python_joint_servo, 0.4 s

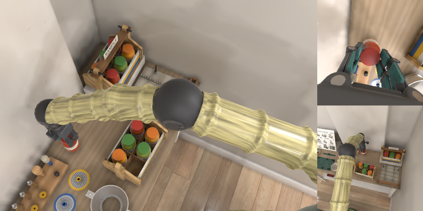R joints 108 -11 4 57 -1 -50 104, 953 -33 899, 0 0 -100, -100 2 0, 45. Torso joints 741. Camera 497 171 2003, 17 -40 -90, -89 -46 4
arm.servo_j([1.879, -0.195, 0.078, 0.991, -0.026, -0.880, 1.814])
arm.gripper.move(0.045)
torso.move(0.741)

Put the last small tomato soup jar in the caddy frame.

arm.servo_j([2.087, -0.193, 0.103, 1.248, 0.000, -0.829, 1.807])
arm.gripper.move(0.035)
